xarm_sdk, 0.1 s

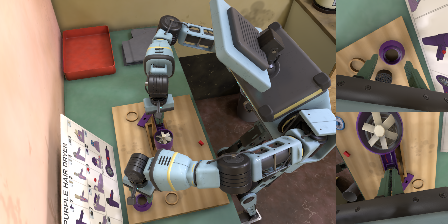R 501 -76 179, 0 -1 -100, 100 -7 0, 5. L 645 177 81, 0 0 -100, 71 -70 0, 62. Base. Camera 711 700 1183, -20 -61 -76, -95 30 0
right.set_servo_cartesian([500.8, -75.5, 178.6, -179.9, 0.5, 86.2])
right.set_gripper_position(35)
left.set_servo_cartesian([645.4, 177.3, 81.5, -179.8, 0.1, 45.6])
left.set_gripper_position(480)
base.move(0.0, 0.0, 0.0)

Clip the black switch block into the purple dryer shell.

right.set_servo_cartesian([500.2, -72.4, 179.6, -179.9, 0.6, 86.3])
right.set_gripper_position(51)
left.set_servo_cartesian([645.1, 177.4, 81.2, -179.8, 0.1, 45.6])
base.move(-0.2, 0.0, 0.0)
